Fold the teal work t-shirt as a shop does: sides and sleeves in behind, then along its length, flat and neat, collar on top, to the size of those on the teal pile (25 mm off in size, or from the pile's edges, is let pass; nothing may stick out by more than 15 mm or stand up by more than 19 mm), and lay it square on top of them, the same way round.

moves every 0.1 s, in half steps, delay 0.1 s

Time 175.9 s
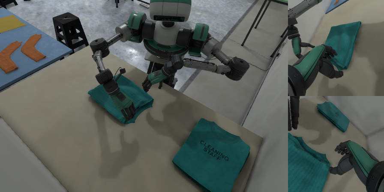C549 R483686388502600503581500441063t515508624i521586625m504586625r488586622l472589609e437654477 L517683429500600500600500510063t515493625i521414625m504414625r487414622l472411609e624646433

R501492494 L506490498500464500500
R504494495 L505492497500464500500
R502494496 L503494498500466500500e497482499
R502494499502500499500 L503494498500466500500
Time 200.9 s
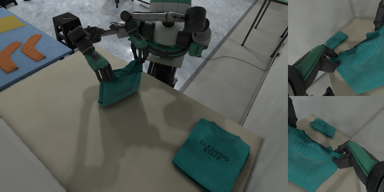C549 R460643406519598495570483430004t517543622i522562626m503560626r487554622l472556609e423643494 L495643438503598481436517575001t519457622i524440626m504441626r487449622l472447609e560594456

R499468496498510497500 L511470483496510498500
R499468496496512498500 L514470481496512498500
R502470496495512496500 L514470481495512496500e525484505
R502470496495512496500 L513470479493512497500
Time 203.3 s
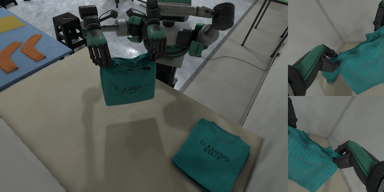C549 R464617398521592466528461412004t515543622i522562626m503561626r487554622l472556609e422634497 L510616410498592460479538590001t520457622i524440627m504441626r487449622l472447609e590588453

R505492497497506499500 L507492488497504499500
R503494498497506499500 L506494491497504499500
R503494501 L504496492497504499500
hold
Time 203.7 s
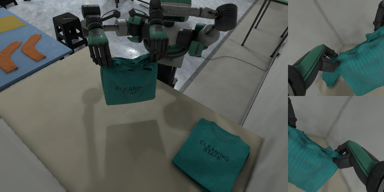C549 R465615397520591464523459412004t515543622i522562626m503561626r487555622l472556609e422634496 L511615407497591458483541590001t520457622i524439627m504442626r487449622l472447609e593589452

R500498500
hold
hold
hold
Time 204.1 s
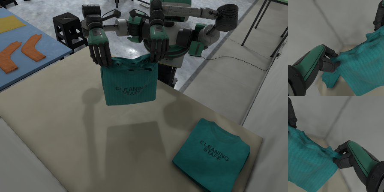C549 R465615397520591463523459412004t515543622i522562626m503561626r487554622l472556609e422633496 L511615407497591458484541590001t520457622i524439627m504442626r487449622l472447609e594589452

hold
R501498502 L501496502
hold
hold
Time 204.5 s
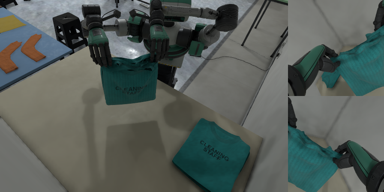C549 R465615397520591463523459412004t515543622i522562626m503561626r487554622l472556609e422633496 L511615407497591458484541590001t520457622i524439627m504442626r487449622l472447609e594589452

hold
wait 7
B502506502
B506519505
R506498498500502500500 B511533509
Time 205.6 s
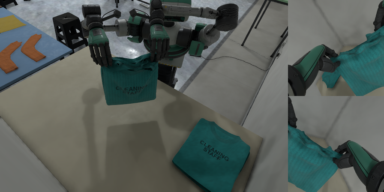C549 R466615396521591463523459412004t515543622i522562626m503561626r487554622l472556609e423633496 L512614407497590457483542589001t520457622i524439627m504442626r487449622l472447609e595589451

B515544512
B518552515
B519556516
R500498500 B518555515
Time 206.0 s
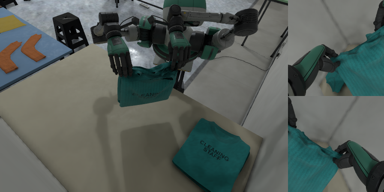C549 R490615380522591464526459413004t515543622i522562626m503561626r487554622l472556609e439633481 L535615392499591458480541589001t520457622i524439627m504442626r487449622l472447609e613589442

B516550514
B514542512
B511531509
B506518505
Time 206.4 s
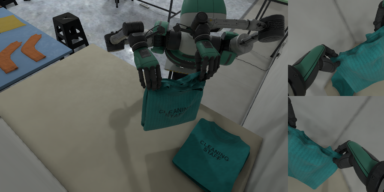C549 R512615367523591465530459413004t515543622i522562626m503561626r487554622l472556609e461633463 L557615380500591458476541588001t520457622i524439627m504442626r487449622l472447609e635589432

hold
hold
hold
hold
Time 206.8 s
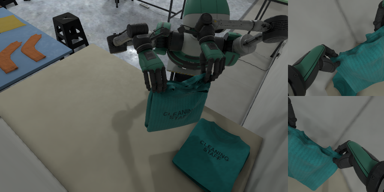C549 R516615364523591465530459414004t515543622i522562626m503561626r487554622l472556609e465633459 L561615378501591457476541588001t520457622i524439627m504442626r487449622l472447609e640589430

hold
hold
hold
hold
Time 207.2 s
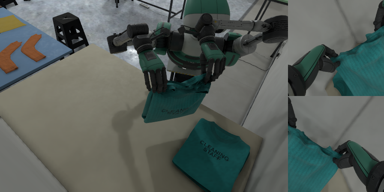C549 R517615364523591465530459414004t515543622i522562626m503561626r487554622l472556609e465633459 L562615378500591458476541588001t520457622i524439627m504442626r487449622l472447609e640589430

hold
hold
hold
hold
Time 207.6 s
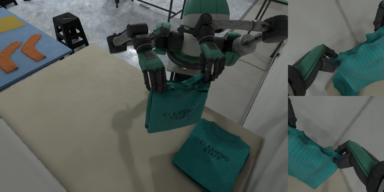C549 R516615364523591465530459414004t515543622i522562626m503561626r487554622l472556609e465633459 L562615378501591458476541588001t520457622i524439627m504442626r487449622l472447609e640589430

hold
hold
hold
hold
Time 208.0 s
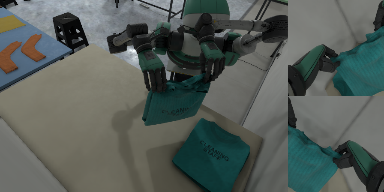C549 R516615364523591465530459414004t515543622i522562626m503561626r487554622l472556609e465633459 L562615378501591458476541588001t520457622i524439627m504442626r487449622l472447609e640589430

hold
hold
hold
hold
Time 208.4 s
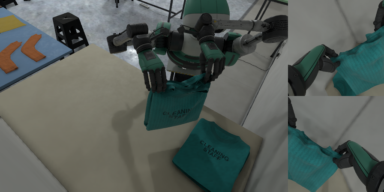C549 R516615364523591465530459414004t515543622i522562626m503561626r487554622l472556609e465633459 L562615378501591458476541588001t520457622i524439627m504442626r487449622l472447609e640589430

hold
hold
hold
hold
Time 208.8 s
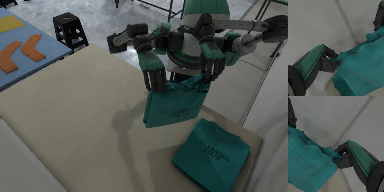C549 R516615364523591465530459414004t515543622i522562626m503561626r487554622l472556609e465633459 L562615378501591458476541588001t520457622i524439627m504442626r487449622l472447609e640589430

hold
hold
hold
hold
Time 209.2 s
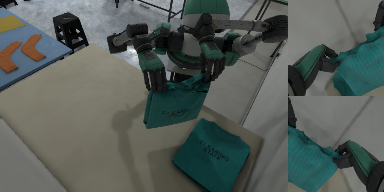C549 R516615364523591465530459414004t515543622i522562626m503561626r487554622l472556609e465633459 L562615378501591458476541588001t520457622i524439627m504442626r487449622l472447609e640589430

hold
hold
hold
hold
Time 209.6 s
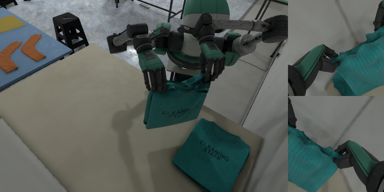C549 R516615364523591465530459414004t515543622i522562626m503561626r487554622l472556609e465633459 L562615378501591458476541588001t520457622i524439627m504442626r487449622l472447609e640589430

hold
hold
L502498499
R502498499500502500500 L502498496500502500500
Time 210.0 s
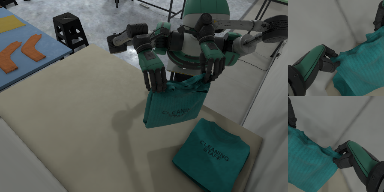C549 R516615364523591465530459414004t515543622i522562626m503561626r487554622l472556609e465633459 L562615378501591458476541588001t520457622i524439627m504442626r487449622l472447609e640589430

R503498498500504500500 L504500495500504500500
R504500499500504500500 L506500491500504500500
R504500499499504498500 L507498488500504500500
R503498498497506499500 L507498488497506499500e513514487
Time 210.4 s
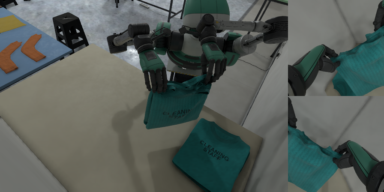C549 R517615364522591465528459413004t515543622i522562626m503561626r487554622l472556609e465633459 L563615376500591458478541588001t520457622i524439627m504442626r487449622l472447609e642589429

R505498497497508499500 L507500486497506499500e517518482
R507498496500508500500 L509500482500506500500e518518483
R508498494500508500500 L511498481500508500500
R508500494497508499500 L513500479497510499500
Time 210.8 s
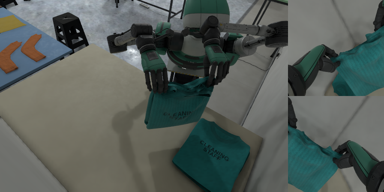C549 R518615363521590463524458412004t515543622i522562626m503561626r487554622l472556609e466633459 L564615373498590457482542589001t520457622i524439627m504442626r487449622l472447609e645592426

R510498493497510499500 L512500478497510499500
R509498492497510499500 L512500475498510501500
R511498491497510499500 L513498469498512501500
R512500489497512499500 L515498468499512498500
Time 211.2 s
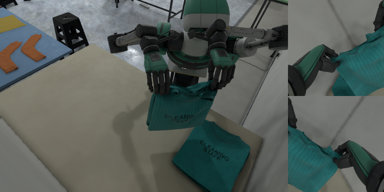C549 R520615361519590460517457411004t515543622i522562626m503561626r487554622l472556609e466632458 L567615367494590456489543590001t520457622i524439627m504442626r487449622l472447609e650595425

R512500489497514499500 L515498468497512499500
R512498489497514499500 L514500467497512499500
R514498488499514498500 L514500464497514499500
R516500487499514498500 L516500463497514499500
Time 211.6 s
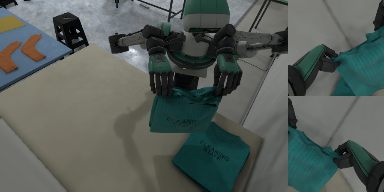C549 R522615358515589456508455411004t515543622i522562626m503561626r487554622l472556609e468631456 L570615360491589455498545589001t521457622i524439627m504442626r487449622l472447609e655599423

R516502484497514499500 L518502462497514499500
R516500484496514501500 L517500460496514501500e521514498
R516500484497514499500 L515500458496514501500
R518500483497514499500 L515498458497514499500
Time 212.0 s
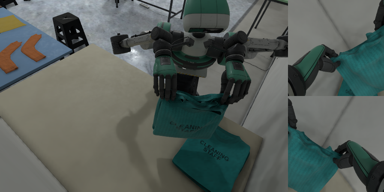C549 R526615354511588454498453412003t514543622i522562626m503561626r487555622l472556609e471630453 L573615351487588455508547588001t521457622i524439627m504442626r487449622l472447609e660603422

R518500481494514499500 L518500454497514499500
R522500478494514499500 L518500452494514499500
R523502477497514499500 L517502450494514499500
R523500477497516499500e529486478 L517502450496514501500
